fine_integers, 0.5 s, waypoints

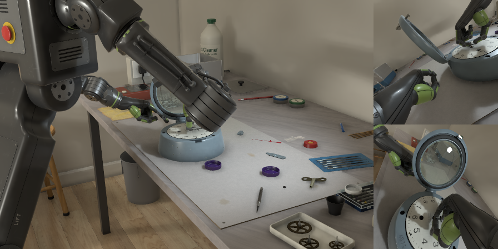R 426 -154 67, -2 9 -100, 89 45 2, 0, tips 17 35 106, 19 55 108, 7 43 68, -10 41 62, -21 40 56. L 449 43 26, 15 -34 -93, -83 47 -31, 0, tips 33 -78 94, 29 -110 122, 5 -40 64, -10 -38 59, -22 -37 54. Base. Camera -638 -989 554, 74 59 -33, 61 -79 -4
42606,-15382,6714,-16094,-26247,-1022,0,1701,3509,10579,1875,5462,10771,680,4332,6830,-983,4148,6152,-2104,4025,5570,44859,4280,2610,14844,-26655,5863,0,3321,-7794,9447,2899,-10990,12165,513,-4025,6405,-1000,-3756,5886,-2198,-3737,5447,0,0,0

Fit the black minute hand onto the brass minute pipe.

42994,-15114,6523,-16088,-26254,-1017,0,1715,3692,10498,1878,5328,10686,676,4339,6849,-989,4144,6161,-2061,4031,5573,44861,4275,2607,14848,-26660,5855,0,3321,-7789,9444,2894,-10988,12167,512,-3943,6483,-1007,-3793,5852,-2160,-3740,5489,5,1,0
